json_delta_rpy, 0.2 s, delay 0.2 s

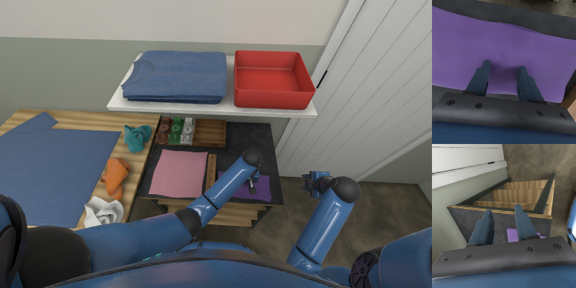R 414 -360 111, 48 0 -88, -88 0 -48, 38. L 439 -113 14, 0 0 -100, 5 100 0, 48. Head 3 54. Camera 103 4 794, 58 3 -81, 5 -100 0

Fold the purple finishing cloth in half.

{"left": {"position": {"x": 0.1, "y": -0.7, "z": -2.3}}}
